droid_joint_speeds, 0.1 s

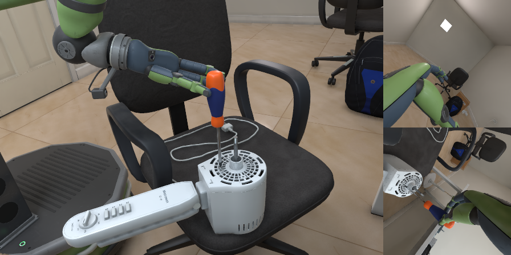R joints 100 59 -9 126 -38 -100 -103, -6 -733 774, -22 -97 -14, 95 -17 -28, 20, tips 27 49 146, 23 86 145, 6 82 146. L joints -21 51 0 139 -4 -83 56, 533 -87 1014, 38 -88 -27, -92 -36 -12, 118, tips 15 27 141, 23 -110 144, 6 -110 144. Torso joints 525. Camera -432 -980 987, 72 47 -52, 50 -86 -10

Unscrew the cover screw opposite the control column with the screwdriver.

[-0.01, 0.02, -0.26, -0.19, -0.50, 0.00, 0.05, 0.95, 0.000, 0.000, 0.000, 0.000, 0.000, 0.000, 0.000, 0.000, 0.000, 0.00, 0.00, 0.00, 0.00, 0.00, 0.00, 0.00, 0.00, 0.000, 0.000, 0.000, 0.000, 0.000, 0.000, 0.000, 0.000, 0.000, 0.000]
